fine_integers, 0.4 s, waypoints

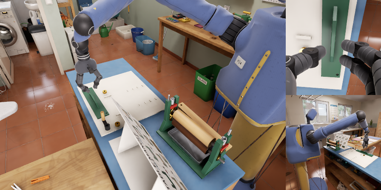R 893 -288 1003, -1 -1 -100, 96 27 -1, 24, tips 0 -24 177, 15 23 178, -15 22 178. Base. Camera 831 580 1595, -21 -75 -62, -96 27 0
89267,-28772,100326,18913,25076,-197,2422,0,-2425,17679,1517,2270,17770,-1517,2223,17780,0,0,0

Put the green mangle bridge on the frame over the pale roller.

89123,-28729,91900,18995,25000,-16,2424,0,-2423,17685,1517,2280,17765,-1517,2271,17771,4,8,-1
